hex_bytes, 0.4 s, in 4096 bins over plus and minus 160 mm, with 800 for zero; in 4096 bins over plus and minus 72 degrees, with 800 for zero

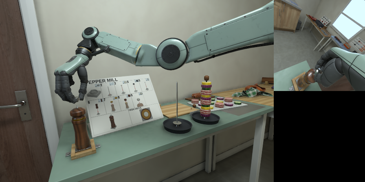R -235 103 484, 0 100 0, -59 0 -81, 16, tips 19 37 148, 31 71 150, 8 72 149, -13 51 68. Base. Camera 325, -1 19 98, 100 6 0

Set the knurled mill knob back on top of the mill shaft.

7FC802860800800800FE5800800800800800800800800800800800800800800800
